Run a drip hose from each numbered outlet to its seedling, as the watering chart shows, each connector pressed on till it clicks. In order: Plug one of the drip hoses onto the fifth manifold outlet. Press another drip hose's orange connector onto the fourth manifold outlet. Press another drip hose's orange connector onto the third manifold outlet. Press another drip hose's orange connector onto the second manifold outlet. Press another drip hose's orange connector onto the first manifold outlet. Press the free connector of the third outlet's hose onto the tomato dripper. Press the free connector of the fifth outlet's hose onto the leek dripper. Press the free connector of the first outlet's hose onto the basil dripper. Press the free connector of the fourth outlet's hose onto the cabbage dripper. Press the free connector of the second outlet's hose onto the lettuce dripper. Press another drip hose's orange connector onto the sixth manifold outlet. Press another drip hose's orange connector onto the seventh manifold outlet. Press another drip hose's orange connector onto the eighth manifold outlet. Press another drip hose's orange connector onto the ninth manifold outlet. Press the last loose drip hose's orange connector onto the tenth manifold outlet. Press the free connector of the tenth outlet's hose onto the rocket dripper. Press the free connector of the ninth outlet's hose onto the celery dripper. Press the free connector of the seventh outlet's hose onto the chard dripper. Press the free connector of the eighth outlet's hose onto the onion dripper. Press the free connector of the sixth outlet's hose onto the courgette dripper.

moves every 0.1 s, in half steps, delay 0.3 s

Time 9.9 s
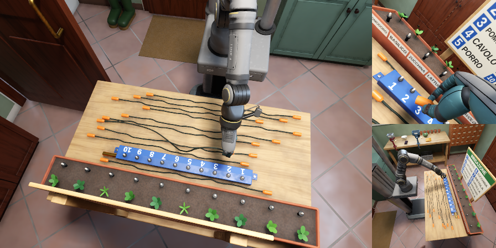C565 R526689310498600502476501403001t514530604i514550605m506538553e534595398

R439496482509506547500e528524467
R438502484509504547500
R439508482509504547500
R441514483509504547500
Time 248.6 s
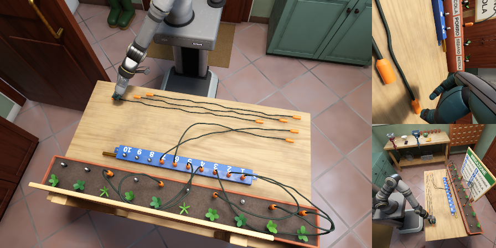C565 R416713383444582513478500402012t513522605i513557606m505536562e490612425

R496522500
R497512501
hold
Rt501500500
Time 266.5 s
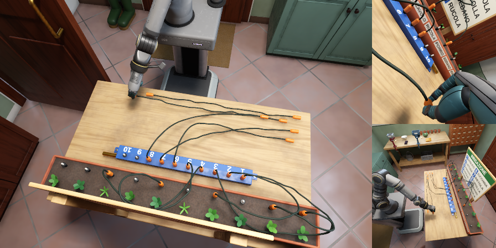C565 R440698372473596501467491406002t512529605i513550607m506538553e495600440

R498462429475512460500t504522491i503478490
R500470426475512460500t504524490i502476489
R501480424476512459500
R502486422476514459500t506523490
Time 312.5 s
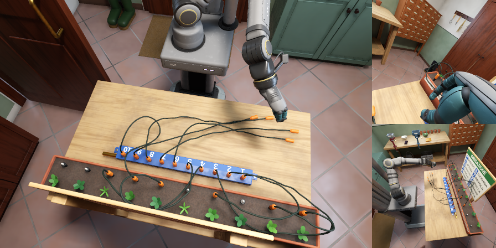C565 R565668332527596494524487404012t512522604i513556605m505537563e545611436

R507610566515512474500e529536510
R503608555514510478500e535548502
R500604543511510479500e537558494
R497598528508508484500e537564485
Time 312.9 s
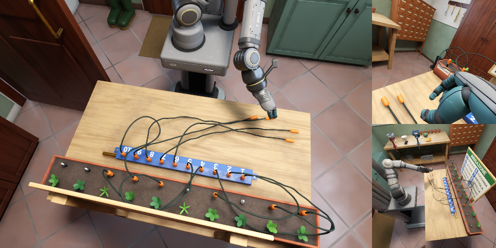C565 R568687344543590500515493401012t512522604i513556605m505537563e546613439

R496588516506506488500e532564481
R495560506505504491500e523546482
R496530503
hold
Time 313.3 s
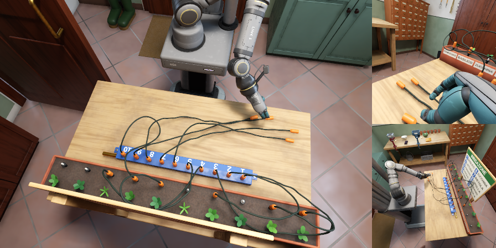C565 R569705353554584503509498400012t512522604i513556605m505537563e553622439

hold
hold
hold
hold
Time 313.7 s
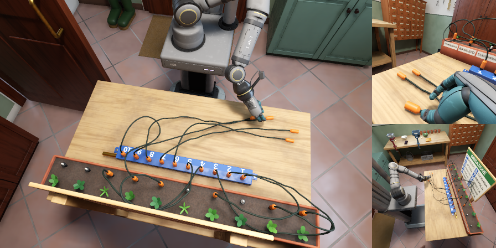C565 R569713354557582504507500400012t512522604i513556605m505537563e555628437

R499498497
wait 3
R513510500
R526520502500498500500
R530530502
R524532501e511532501
R515532501
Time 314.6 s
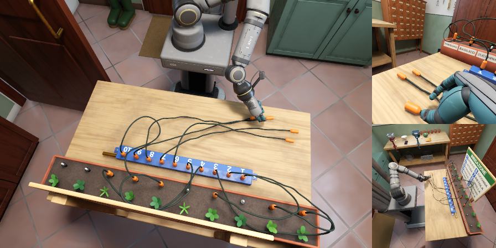C565 R569713354557582504507500400012t512522604i513556605m505537563e555628437

R508530502
R502520501
hold
hold
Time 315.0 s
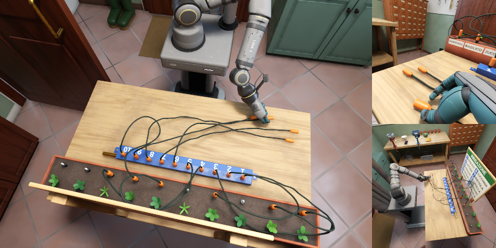C565 R574719354557582504508500400012t512522604i513556605m505537563e557633437

hold
Rt499501500i500499500
R501502498t499504500i500497500
hold
hold
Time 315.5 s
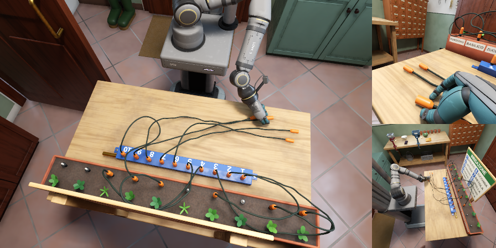C565 R574721354557582504508500400012t514522604i513556605m505537563e558634437

Rt499504500i500497500
R500496500
R500474500t499504500i500497500
R496446495499500502500t499505500i500497500e484456510
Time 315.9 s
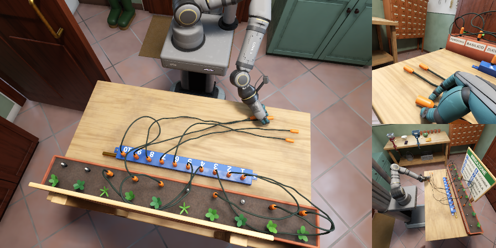C565 R575721354557582505508500400008t514524604i513553605m505537563e558634437

R472422484498498508500t499500500i500498500e477438506
R448412471495496518500t500507498i501494498m500500499e469432500
R425414457493494526500t501515494i502486494m500500497e469436491
R411418450493494532500t502521491i503481491e468444484
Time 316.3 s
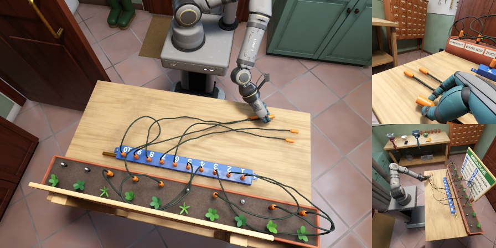C565 R575715354557582504508500400004t513527605i513552605m505537563e556631437

R400424449492494534500i503482492m500500497e472454481
R395428451491494536500m500500497e475464483
R389436457491494536500e481476484
R384442463491494536500m500500497e486484484
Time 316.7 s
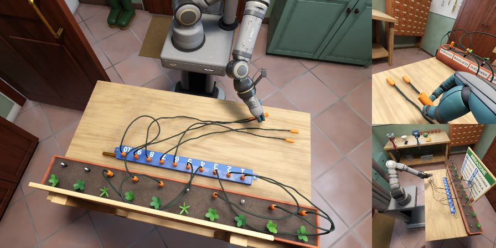C565 R562701347543590503512497401002t513529604i514550604m505537560e551620436

R380450470491494536500e491490482
R376454475491494536500e493494478
R375456476492494534500t502519493i503481492m500500498e495498475
R374458478492494534500e495500470
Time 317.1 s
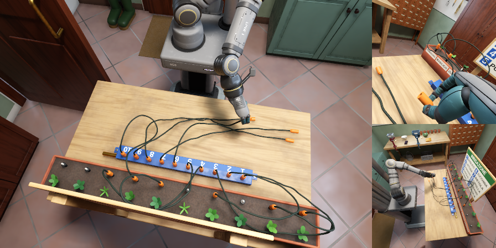C565 R542691340524597498516494401001t513529604i514550605m505537557e548615433

R376458479492494534500e494500468
R376460479491494536500m500500498e491500464
R376460479491494536500e489500461
R374460478491494536500e484500456
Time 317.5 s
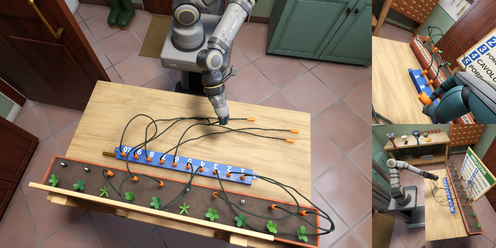C565 R521683336504600494521493403002t513529604i513550605m505537555e546614429

R374460478491494536500e482500452
R374462478489494535500e479500449
R373470480491492536500
R371476479491494536500
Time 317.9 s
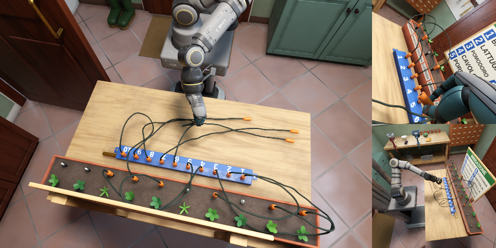C565 R499676332483598488527492404002t513529604i513550605m505537553e544614422

R369486480491494536500
R369494480491494536500e459506434
R368500482489494535500e454512432
R368502482489494535500e451520428
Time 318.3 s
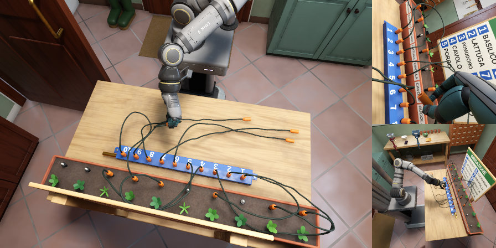C565 R476671328464591481532493406002t513529604i513550605m505537553e540613413

R368504482489494535500e445524427
R368506482491494536500e441530427
R368506482491494536500e435536429
R370506478492494534500e429542432
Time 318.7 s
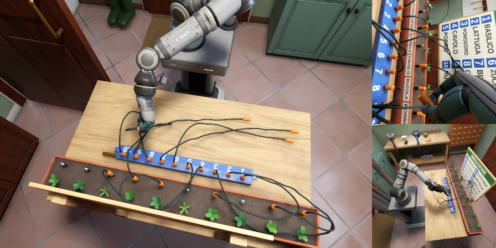C565 R453670324447581474537495407002t513529604i513550605m505537553e532615401

R376508470491494531500e423548436
R384514459491494527500e418550440
R399518444491496518500e418550449
R415524429493498510500e416550457
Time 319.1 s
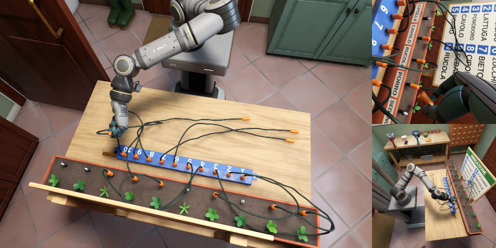C565 R430671320433567469541498409002t513529604i513550605m505537553e521621389

R431528420494498504500e419552465
R444534417494498499500
R460548433
R475558451
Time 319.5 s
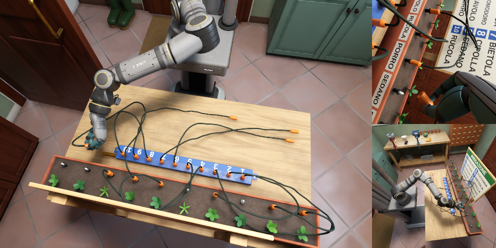C565 R413674310427559465543499410002t513529604i513550605m505537553e507629379

R489546474496500498500
hold
hold
hold
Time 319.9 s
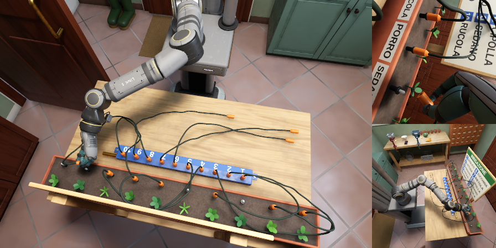C565 R406682300428558463544497410002t513529604i513550605m505537553e495637376

hold
hold
hold
hold
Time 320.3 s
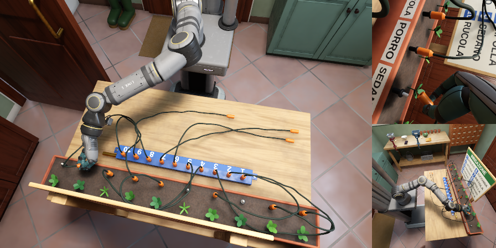C565 R406684299428558462543495410002t513529604i513550605m505537553e494639375

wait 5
R500500500
R500500500499500502500
R500504500494498512500
R502506501489496526500
R504510502484496535500
R503510504482496540500
R500510504482496540500
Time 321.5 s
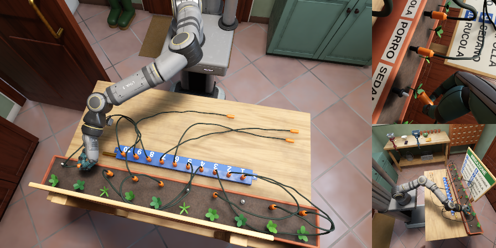C565 R406684299426555461544495410002t513529604i513550605m505537553e494640375

R500510504481496542500e529572497
R501510503481494542500
R501512503481494542500
R501512503482494540500
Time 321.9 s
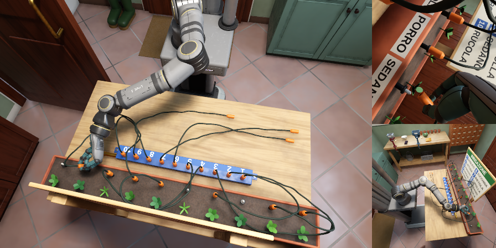C565 R406685299417533454547497412002t513529604i513550605m505537553e500647374

R498512504483496538500
R501508503485498528500
R499504502492498516500
hold
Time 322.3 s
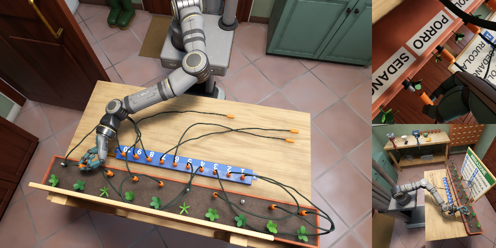C565 R406686299414507449551499414002t513529604i513550605m505537553e502659374

hold
hold
hold
hold
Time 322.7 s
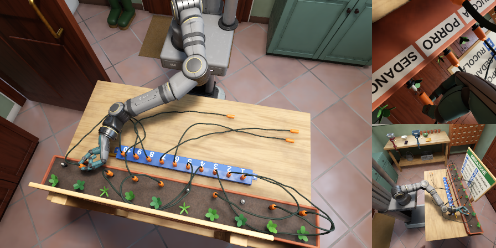C565 R406687299415496448552500415002t513529604i513550605m505537553e502665375

R499500502
hold
hold
hold
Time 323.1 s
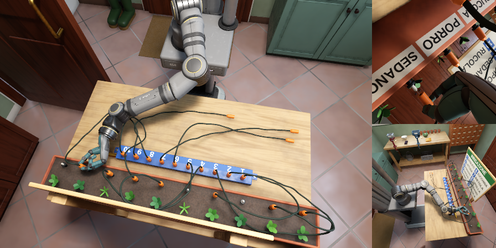C565 R406687299415496448552500415002t513529604i513550605m505537553e502665375

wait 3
R499504502498500499500
R499508502
R499510502
R499512502498500499500
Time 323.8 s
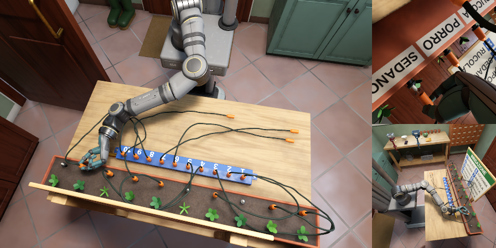C565 R406687299415496448552500415002t513529604i513550605m505537553e502665375

R500514500
R500516500t503519492
hold
hold
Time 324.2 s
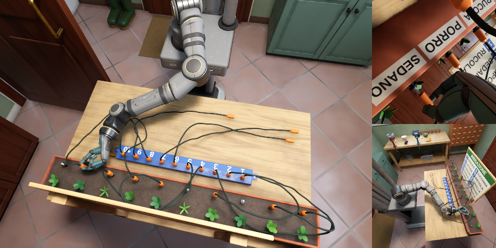C565 R406689300415496448552499415002t513529604i513550605m505537553e502666375

hold
hold
hold
R496514503495500497500t504526487i505473485
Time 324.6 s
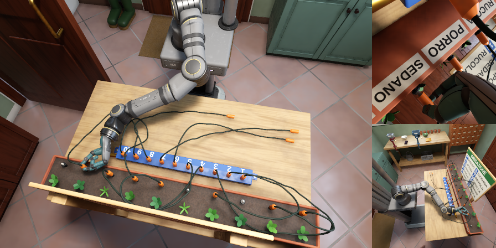C565 R406690300415496448552499415001t513530604i513550605m505537553e502667375

R495524504489500495500t504528486i506471484
R495534506487500491500t505529485i506470483
R495536506488500492500
R495534504
Rt507528485
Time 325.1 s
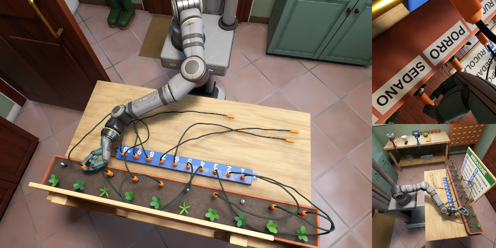C565 R406692300415495448552494415001t512530604i513550605m505537553e501668375

R495516502509502500500
R497502501515502506500
R497500501e513502502
hold
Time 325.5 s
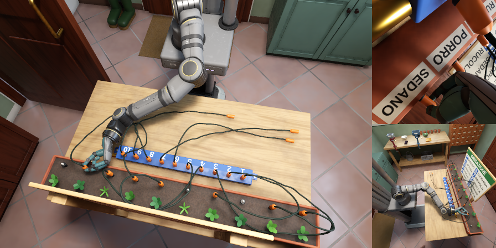C565 R406694300415494448552489416000t507533602i513552605m505537553e499669375

hold
hold
hold
hold
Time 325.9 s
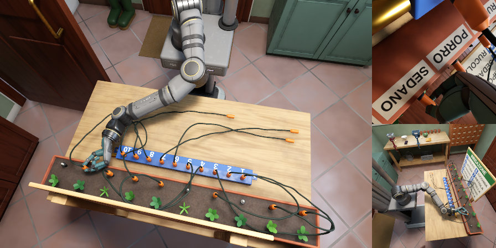C565 R406693300415495448552495415000t509532603i513552605m505537553e501669375

Rt506527486e492472494
Re481442488
Re469420486
Re464420491
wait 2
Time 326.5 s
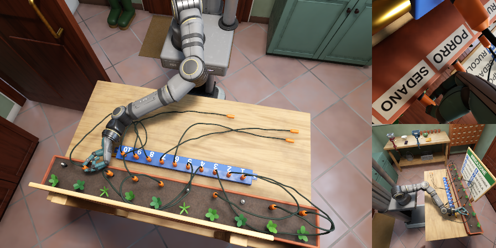C565 R406693300415495448552495415000t508532603i513552605m505537553e499666375

Rt505521490i505475488e443420507
R498504504t501508497i501491497
Rt500499500i501500500
Rt500498500i500501500
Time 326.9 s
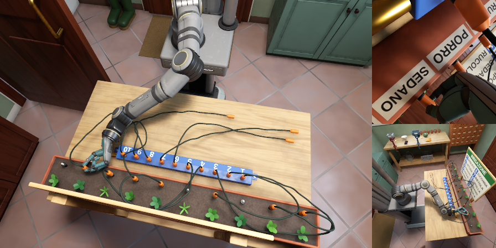C565 R406693300415495448552495415000t508532603i513552605m505537553e495656373

Rt501497500
Rt501498500i500501499
Rt501494500i500503499m500500501
Rt502493501i500504499m500499504
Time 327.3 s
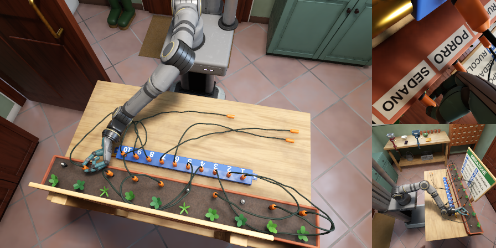C565 R406694300415495448552495415002t507531603i513555606m505537553e488647374

Rt503494502i500503500m500500505
Rt503496501i500500501m500500505
Rt503498501i500498500m500500505
Ri500498500m500500504
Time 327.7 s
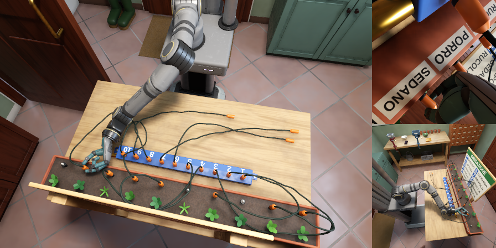C565 R406694300414495448552495415007t508527603i513556605m505537554e488646374

R502500501
Rm500500502
R502498501503500499500
R504490502509498487500
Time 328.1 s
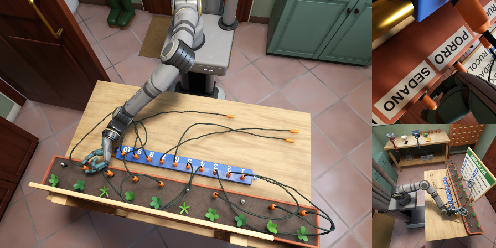C565 R406694300415496448552495415012t512522604i513557605m505536561e488646374

R506482505518496473500
R510476507524496463500
R509474509525496459500
R510474507526496457500
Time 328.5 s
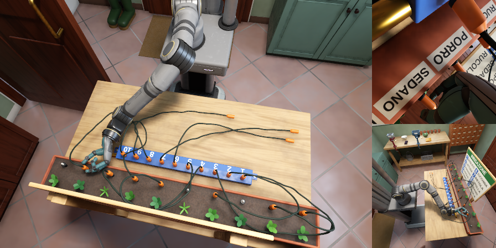C565 R406694300415498448552496415012t512522604i513557605m505536562e488645374

R507474508526494457500
R509474509526494457500
R512470511525494459500
R524462519523496464500
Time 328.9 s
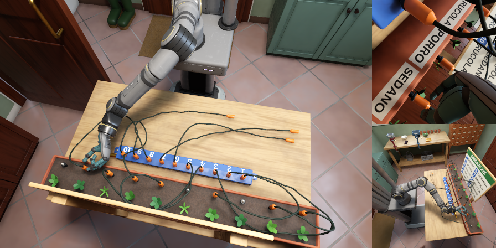C565 R408691301419525447553496416012t512522604i513557605m505536562e489633377

R539452529519498472500
R559446543513500480500
R575440552507500486500
R593442559505502487500
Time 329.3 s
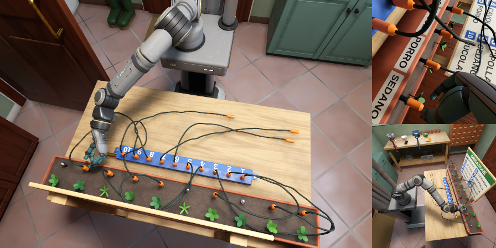C565 R411687303429550450555495417012t513522604i513557605m505536562e486621382

R606446561504504484500
R618460556506506480500
R627472547505508478500
R633486534507508474500
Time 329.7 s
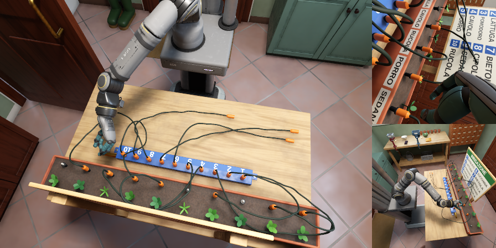C565 R423677312435560454554494416012t513522604i513557605m505536562e492607393

R638494525507510472500
R639500517507510472500
R639504513507510472500
R639506513507508472500
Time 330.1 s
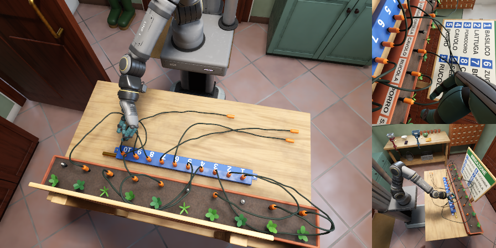C565 R444671320441569458549490414012t513522604i513557605m505536562e498594411

R639506515508508471500
R639506515508508471500
R639506515508510471500
R639506513508510471500
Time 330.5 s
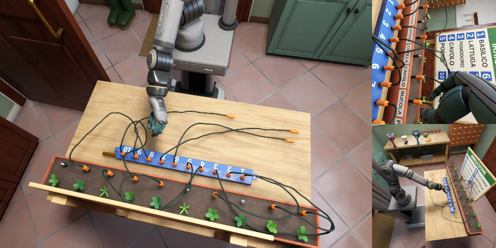C565 R468672323450579464542486410012t513522604i513557605m505536562e499590422

R639504513506510471500
R639504513506510471500
R639504513506510471500
R638504512506510471500
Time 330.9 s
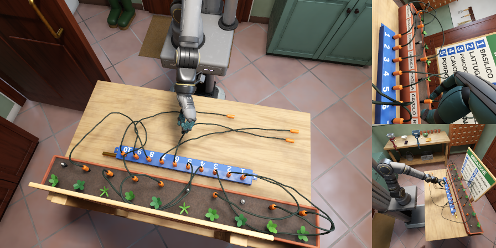C565 R492673326463588471534484407012t513522604i513557605m505536562e505590427

R638506512506510471500
R634514515507510470500
R633520516507510468500e545520505
R630530519508510466500e540522500
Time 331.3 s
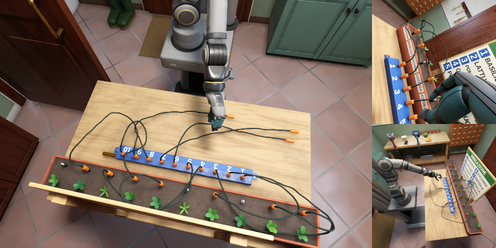C565 R517674328477594476525482405012t513522604i513557605m505536562e517592430

R627538520509512464500e540524496
R623548523509512464500
R621554524508512462500
R620558525508512462500
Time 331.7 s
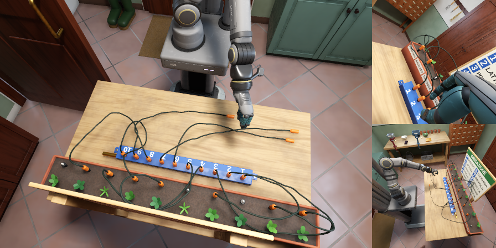C565 R538677331490598480517482403012t513522604i513557605m505536562e526596432

R617560526509514460500
R614562527509514460500
R609566524509514460500
R591574520508514457500
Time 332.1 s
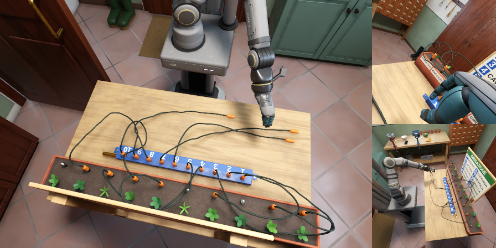C565 R563687335513598486505485401012t513522604i513557605m505536562e534602430

R570582513508516457500
R545586505509516455500
R527582500508514457500
R513556497507510470500
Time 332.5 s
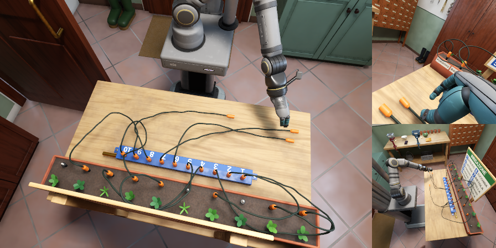C565 R583698340534593489493491401012t513522604i513557605m505536562e541609427

R505526498
R502506501501500494500
R497500501
hold
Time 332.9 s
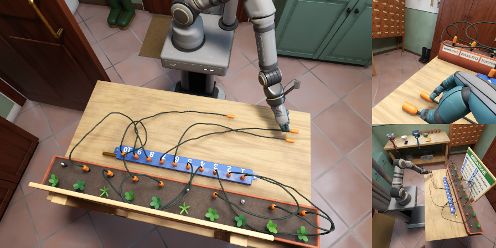C565 R590712341554583490483499401012t513522604i513557605m505536562e540614412

R496498498
hold
hold
R498498499
